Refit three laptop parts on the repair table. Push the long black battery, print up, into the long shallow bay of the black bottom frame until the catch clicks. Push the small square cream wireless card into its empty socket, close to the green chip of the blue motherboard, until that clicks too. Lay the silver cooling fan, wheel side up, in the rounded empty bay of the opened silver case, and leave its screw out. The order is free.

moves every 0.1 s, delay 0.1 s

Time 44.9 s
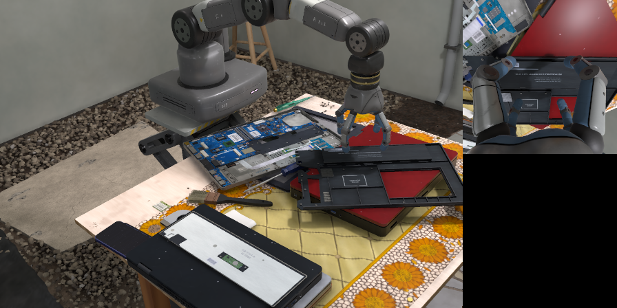C531 R563651507500600500569500427096t500445623i555500623m500555623r445500623e516588556

R498493501
hold
hold
Rt500499500i502500500m500501500r498500500
Rt500495501i513500499m500505501r488500499
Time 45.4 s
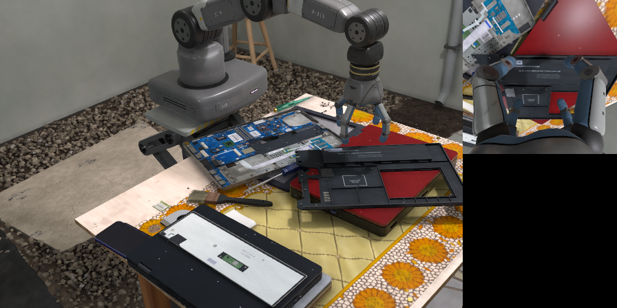C531 R563648507500600500569500427096t500445623i555500623m500555623r445500623e516586556

Rt500488501i525500495m500512501r477500496
Rt500485500i533500489m500515500r466500489
Rt500488499i528500487m500513499r469500486
Ri518500489m500507499
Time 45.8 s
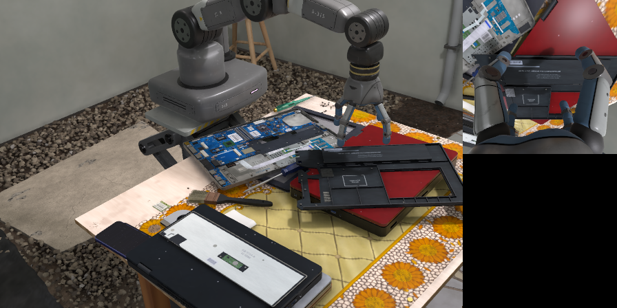C531 R563648507500600500569500427118t500434624i578500619m500566624r423500620e516586556

hold
hold
hold
R488497498t500511500i501500499m500488500
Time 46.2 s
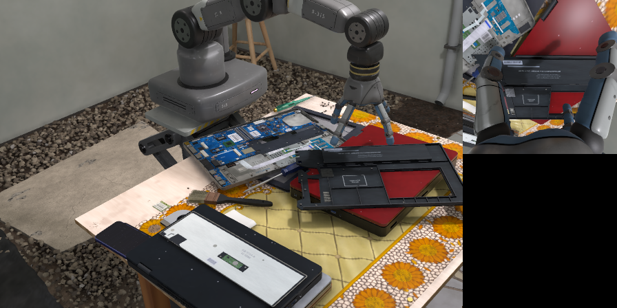C531 R563648507500600500569500427126t500427623i595500609m500573623r404500609e516586556

R476495496t500512500
R464493493499500500500t500511499m500490499
R456494491499500501500t500508499m500490499
R449496490499499501500t500506500m500489500
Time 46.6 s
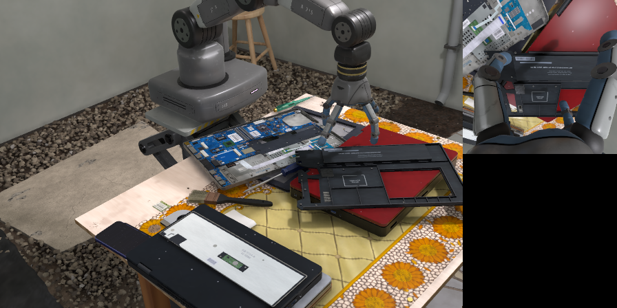C531 R554646505500600500569500427108t500439623i596500608m500561624r404500609e510578557

R446498489499499501500t500505500m500488500
R444500489t500505500m500488500
R444501489499500502500t500507500m500488497
R445503489t500508500m500488493
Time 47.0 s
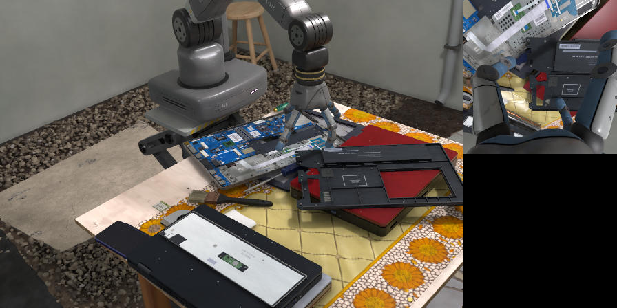C531 R531646500499600498569499428088t500446623i596500608m500548623r404500609e498568557

R446504489499499501500t500508500m500487489
R445505489499499501500t500508499m500489491
R445507489t500507496m500496495
R446508490499500502500t500509493m500497498
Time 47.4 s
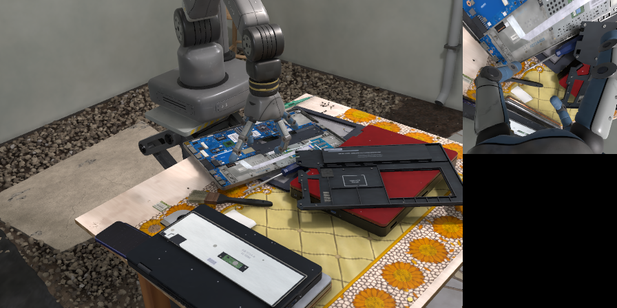C531 R507648495498600497570499429062t500456623i596500608m500532613r404500609e487565556

R446510490t500511490
R446511489499499501500t500511495m500494497
R447512490499499501500t500514496i499500502m500481490r502500502
R447513490499500502500t500497502i501500500m500501500r500500499
